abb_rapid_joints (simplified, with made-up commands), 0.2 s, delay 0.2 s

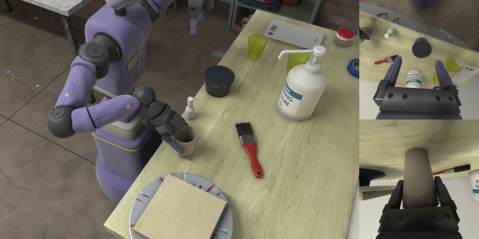R joints 83 80 -69 132 55 -69 57, 413 -241 63, 70 -1 -72, 0 100 -1, 60. L joints 144 15 -85 73 129 -115 78, 324 24 276, 0 0 -100, -15 99 0, 68. Torso joints 230. Camera 626 -724 801, -27 57 -77, 90 43 0
T_ROB_R: MoveAbsJ [83.0,79.8,-68.7,131.8,55.0,-69.1,56.6], v10, fine, tool0;
T_ROB_R: g_MoveTo 60.0;
T_ROB_L: MoveAbsJ [143.6,15.0,-85.4,72.8,129.3,-115.0,77.6], v10, fine, tool0;
T_ROB_L: g_MoveTo 68.0;
Set_torso [229.7];

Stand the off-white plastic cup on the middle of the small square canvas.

T_ROB_R: MoveAbsJ [85.7,79.4,-66.4,131.3,59.1,-72.2,54.6], v60, fine, tool0;
T_ROB_R: g_MoveTo 57.7;
